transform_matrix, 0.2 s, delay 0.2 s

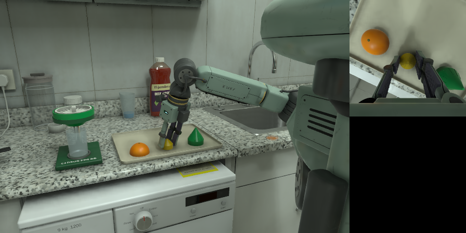R 691 182 934, 27 18 -95, 54 -84 0, 38. Base. Camera -61 359 1241, 93 -25 -28, -27 -96 -1
matrix: 0.795 0.543 0.270 0.691 0.513 -0.840 0.177 0.182 0.323 -0.002 -0.947 0.934; gripper: 0.038
base: 0.000 0.000 0.000

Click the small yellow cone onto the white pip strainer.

matrix: 0.796 0.542 0.270 0.691 0.513 -0.840 0.176 0.211 0.323 -0.002 -0.947 0.988; gripper: 0.029
